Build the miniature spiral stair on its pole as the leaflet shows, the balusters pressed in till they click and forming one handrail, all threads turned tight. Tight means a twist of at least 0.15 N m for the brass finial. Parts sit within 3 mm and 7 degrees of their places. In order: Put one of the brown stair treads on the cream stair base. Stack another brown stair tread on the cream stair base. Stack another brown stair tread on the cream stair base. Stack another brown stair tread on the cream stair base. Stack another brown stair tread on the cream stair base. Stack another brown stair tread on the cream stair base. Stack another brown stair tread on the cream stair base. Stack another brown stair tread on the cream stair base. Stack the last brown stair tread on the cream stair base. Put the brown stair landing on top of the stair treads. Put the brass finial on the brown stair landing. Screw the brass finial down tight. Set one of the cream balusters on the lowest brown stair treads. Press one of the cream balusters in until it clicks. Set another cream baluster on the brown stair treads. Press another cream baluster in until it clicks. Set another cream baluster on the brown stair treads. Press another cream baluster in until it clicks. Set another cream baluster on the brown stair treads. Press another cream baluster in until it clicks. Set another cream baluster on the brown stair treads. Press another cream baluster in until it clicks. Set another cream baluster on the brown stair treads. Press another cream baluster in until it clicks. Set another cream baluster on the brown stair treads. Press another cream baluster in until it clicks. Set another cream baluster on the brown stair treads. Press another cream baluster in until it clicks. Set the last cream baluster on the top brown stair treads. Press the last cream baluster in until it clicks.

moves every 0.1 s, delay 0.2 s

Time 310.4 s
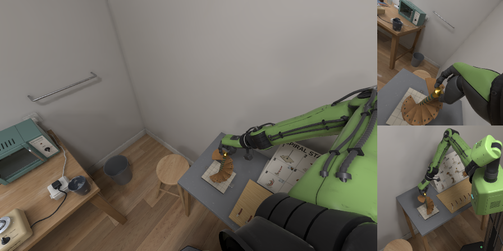C546 R547654355499600501427499568001t503536623i525562625m506544569r490541562e602549311 E471546

Rt513509497i495489496
Rt512509497
Rt507495501i498502500
Rt506492501i499506500
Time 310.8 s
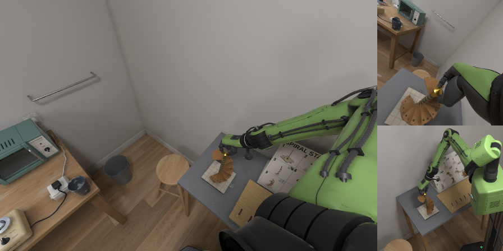C546 R547654355500600502427499568003t509535623i516563625m506544569r490541562e602549311 E471546

Rt505491501i500506500
Rt499496500i504504500
Rt491500500i510500500
Rt486505500i514495500
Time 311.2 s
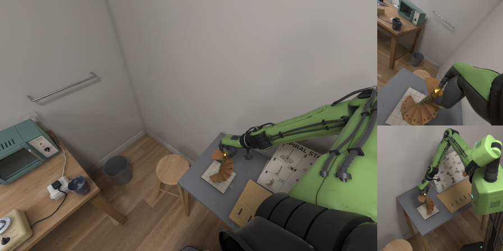C546 R547654355500600501427499568014t515527624i515569625m506544569r490541562e602549312 E471546

Rt486507500i512493500
Rt494508500i506492500
Rt502511500i498490499
Rt509513499i494487497
